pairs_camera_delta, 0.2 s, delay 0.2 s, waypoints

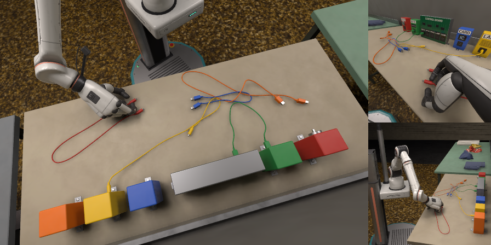R -227 -91 774, 45 -1 89, 58 76 -29, 13, tips 25 42 155, 25 91 156, 9 62 105, -14 57 94, -31 56 85. Base. Camera 1510, -4 -33 -94

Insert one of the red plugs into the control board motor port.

position x=+0 y=+0 z=+1 rotation rx=-0.2 ry=+0.3 rz=-0.1 grip=-8 thumb thumb_x=-1 thumb_y=+5 thumb_z=+0 index index_x=+1 index_y=-8 index_z=+0 middle middle_x=+0 middle_y=+0 middle_z=+1 ring ring_x=+0 ring_y=+0 ring_z=+0 little little_x=+0 little_y=+1 little_z=+0 | base forward=+0 left=-1 turn_left=+0.0
